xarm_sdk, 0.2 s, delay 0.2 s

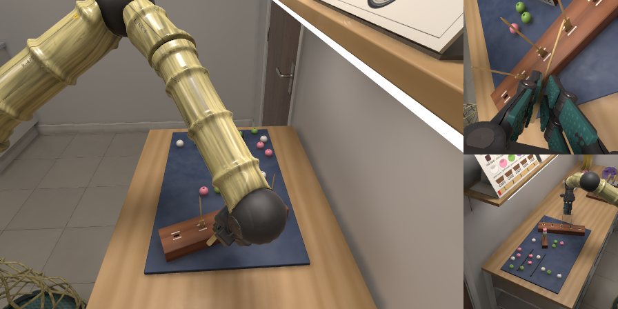R 252 -787 134, 46 39 -80, -26 -80 -54, 11. Base. Camera -141 -918 647, 77 23 -59, 29 -96 0
arm.set_servo_cartesian([251.5, -787.5, 133.8, -146.1, -15.6, -28.3])
arm.set_gripper_position(82)
base.move(0.0, 0.0, 0.0)

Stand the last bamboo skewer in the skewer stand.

arm.set_servo_cartesian([246.9, -763.5, 144.7, -139.2, -28.0, -21.1])
arm.set_gripper_position(0)
